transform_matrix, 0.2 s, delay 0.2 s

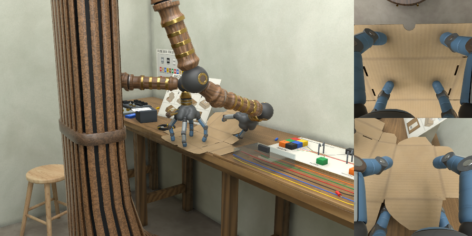R 642 -46 99, 18 91 -37, 94 -27 -20, 111, tips 0 -65 179, 64 0 179, -1 66 179, -66 0 179. L 406 44 23, 5 0 -100, -70 71 -4, 140, tips 0 80 179, 79 1 179, 0 -80 179, -79 1 178. Base. Camera -651 -1582 594, 51 83 -23, 85 -52 -1
right matrix: 0.287 0.940 0.183 0.642 0.312 -0.272 0.910 -0.046 0.906 -0.204 -0.371 0.099; gripper: 0.111; thumb: 0.000 -0.065 0.179; index: 0.064 0.000 0.179; middle: -0.001 0.066 0.179; ring: -0.066 0.000 0.179
left matrix: -0.708 -0.704 0.053 0.406 -0.705 0.709 0.002 0.044 -0.039 -0.036 -0.999 0.023; gripper: 0.140; thumb: 0.000 0.080 0.179; index: 0.079 0.001 0.179; middle: 0.000 -0.080 0.179; ring: -0.079 0.001 0.178
base: 0.000 0.000 0.000

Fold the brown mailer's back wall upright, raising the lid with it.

right matrix: 0.284 0.941 0.184 0.643 0.313 -0.273 0.910 -0.046 0.906 -0.201 -0.372 0.100; gripper: 0.109; index: 0.065 0.000 0.179; middle: 0.000 0.064 0.178; ring: -0.065 0.000 0.179
left matrix: -0.703 -0.711 -0.001 0.406 -0.711 0.703 -0.001 0.045 0.002 0.000 -1.000 0.017; index: 0.081 -0.001 0.180; middle: -0.001 -0.080 0.179; ring: -0.080 -0.001 0.179
